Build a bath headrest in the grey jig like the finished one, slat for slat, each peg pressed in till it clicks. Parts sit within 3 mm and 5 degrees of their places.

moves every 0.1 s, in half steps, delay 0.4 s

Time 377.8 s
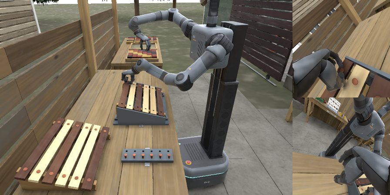C528 R493604671500600500587500451043t517517624i526577625m506576625r485577621e553539697 L458649589475597500586522454010t516474608i525438609m506456568r487458560e551613510

L502506498498500496500
L498510500m500500501
L496514501
L496522499
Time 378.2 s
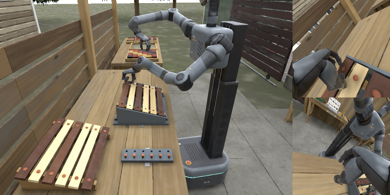C528 R493604671500600500587500451043t517517624i526577625m506576625r485577621e553539697 L461647587482598497588515454012t517473608i526434609m506456574r487459566e550612509

L496530499
L496528497
L499526496i500497504
Li500496505
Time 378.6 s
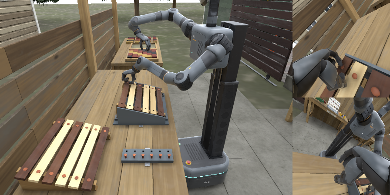C528 R493604671500600500587500451043t517517624i526577625m506576625r485577621e553539697 L461649587482598497587515454010t517473608i526436608m506456575r487460566e550612510

Li500496506
L501522494i500495507
L505508493i500494507
L508492487i500494507e498492486
